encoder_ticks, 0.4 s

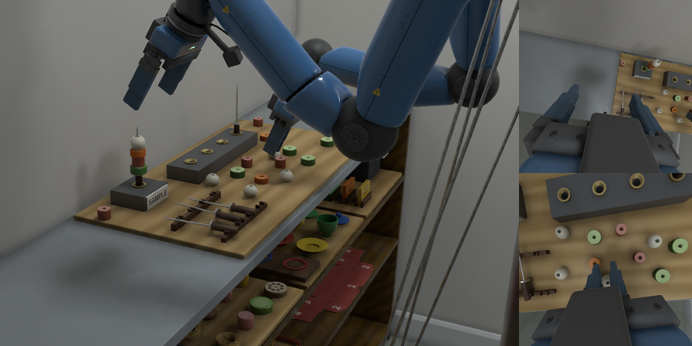R joints 14 -13 111 2 -75 -5, 429 -295 88, 38 -6 -92, -16 -99 -1, 18. L joints -12 13 122 0 -105 0, 549 118 308, 49 -10 -87, -21 -98 0, 94. Torso joints 803. Base. Camera 108 1289 651, 20 -91 -36, -97 -22 2
2211,1895,3317,2076,1191,1991,18,1913,2196,3439,2046,850,2045,94,803,0,0,2048

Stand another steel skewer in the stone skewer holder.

2058,1999,3227,2052,977,2157,18,1914,2196,3439,2047,851,2045,94,803,0,0,2048
